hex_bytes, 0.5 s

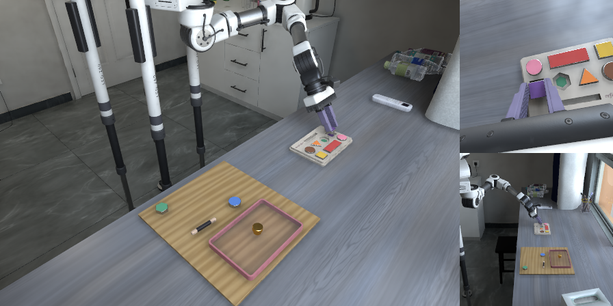R 334 539 886, 42 82 -40, -69 1 -72, 27. Base. Camera 1362, 0 59 81, 100 0 0

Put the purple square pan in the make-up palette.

8077FA8627F0800819CC5800800800
